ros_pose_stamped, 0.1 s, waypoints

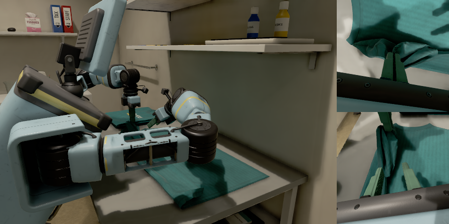R 492 81 907, -27 72 -64, 93 36 1, 39. L 446 218 896, 1 0 -100, -1 -100 0, 2. Base. Camera 55 -799 1236, 48 83 -27, 86 -50 0
right_pose: {position: {x: 0.4919, y: 0.0807, z: 0.9074}, orientation: {x: -0.511, y: -0.747, z: -0.243, w: 0.348}}
right_gripper: {position: 0.0393}
left_pose: {position: {x: 0.4457, y: 0.2182, z: 0.8956}, orientation: {x: 1.000, y: -0.004, z: 0.006, w: 0.002}}
left_gripper: {position: 0.0025}
base: {forward: 0.0000, left: 0.0000, turn_left: 0.000}

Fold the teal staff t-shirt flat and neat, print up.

right_pose: {position: {x: 0.4898, y: 0.0836, z: 0.9064}, orientation: {x: -0.513, y: -0.746, z: -0.240, w: 0.350}}
right_gripper: {position: 0.0463}
left_pose: {position: {x: 0.4458, y: 0.2186, z: 0.8953}, orientation: {x: 1.000, y: -0.004, z: 0.006, w: 0.011}}
left_gripper: {position: 0.0000}
base: {forward: -0.0008, left: -0.0003, turn_left: 0.000}
